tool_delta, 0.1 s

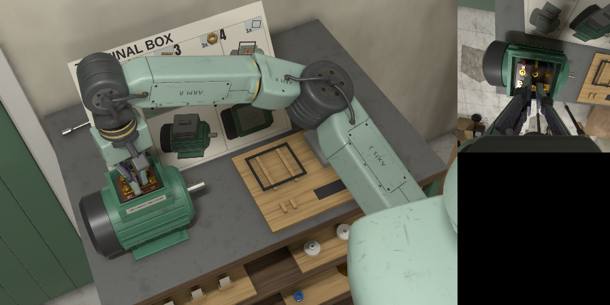R -234 815 593, 0 100 1, 85 0 53, 7. Base. Camera 1855, -6 78 62, 100 8 0

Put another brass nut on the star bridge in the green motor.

R499500500500500511498 B500500500
